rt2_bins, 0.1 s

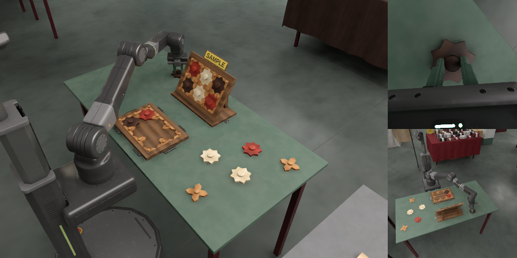R 766 394 24, 14 17 -98, 77 -64 0, 28. Base. Camera -176 -945 1061, 46 58 -67, 79 -62 0

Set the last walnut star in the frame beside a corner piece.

0 128 128 133 128 128 128 255 128 128 128
